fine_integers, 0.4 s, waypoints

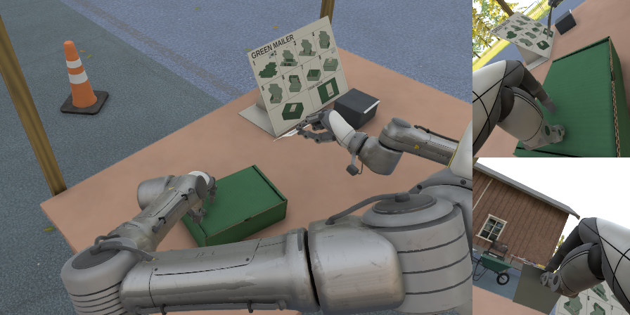R 577 -216 197, 83 21 -52, 54 -7 84, 0, tips 18 45 133, 18 57 135, 7 49 68, -11 46 60. L 614 103 98, 7 -22 -97, -30 93 -24, 12, tips 15 -31 134, 17 -70 136, 7 -47 81, -11 -43 72. Base. Camera 24 559 938, 54 -51 -67, -69 -73 0
57692,-21585,19662,16311,17066,11194,0,1769,4490,13328,1819,5675,13504,676,4869,6794,-1122,4641,5991,61445,10318,9824,-4768,30453,-3634,1188,1526,-3060,13423,1652,-7006,13552,656,-4730,8062,-1070,-4341,7158,0,0,0

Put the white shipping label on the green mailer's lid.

57972,-12899,19629,16506,16760,11063,0,1817,5233,13029,1955,4726,13105,673,4813,6822,-1117,4532,6098,61273,10261,8952,-4716,30473,-3613,2306,1326,-2012,13580,1621,-7072,13559,708,-4718,8018,-1071,-4331,7184,-11,-27,-5
